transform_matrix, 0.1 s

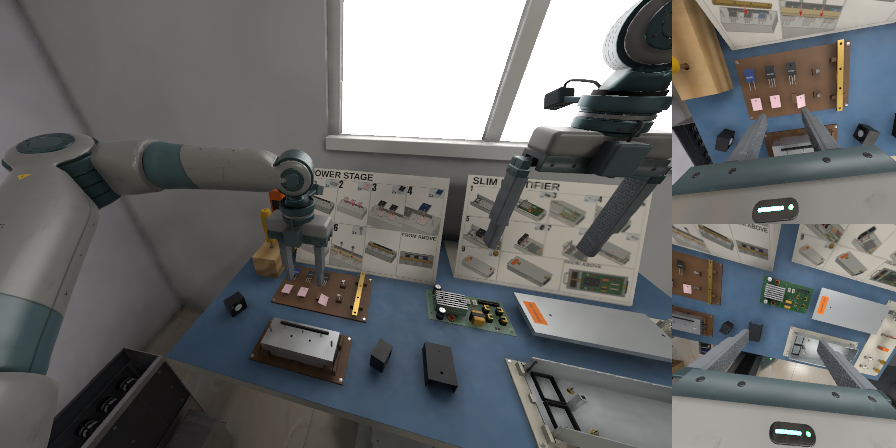R 473 -262 273, 0 0 -100, 0 -100 0, 128. L 521 144 91, 0 0 -100, -10 -100 0, 64. Base. Camera 144 12 483, 84 13 -53, 15 -99 0
right matrix: 1.000 0.000 -0.001 0.473 0.000 -1.000 0.001 -0.262 -0.001 -0.001 -1.000 0.273; gripper: 0.128
left matrix: 0.995 -0.099 -0.001 0.521 -0.099 -0.995 -0.001 0.144 0.000 0.001 -1.000 0.091; gripper: 0.064
base: 0.000 0.000 0.000

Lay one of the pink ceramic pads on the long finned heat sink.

right matrix: 1.000 0.000 -0.001 0.473 0.000 -1.000 0.000 -0.262 -0.001 0.000 -1.000 0.273
left matrix: 0.995 -0.099 0.000 0.537 -0.099 -0.995 0.000 0.160 0.000 0.000 -1.000 0.053; gripper: 0.039
